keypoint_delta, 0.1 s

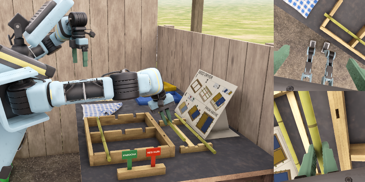R 146 503 1236, 34 94 7, -91 34 -22, 13. L -281 257 1400, 0 100 0, 57 0 -82, 110. Base. Camera 600, 0 28 96, 100 -1 0

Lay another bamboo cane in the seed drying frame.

R454499494466514493488501498 L500500500
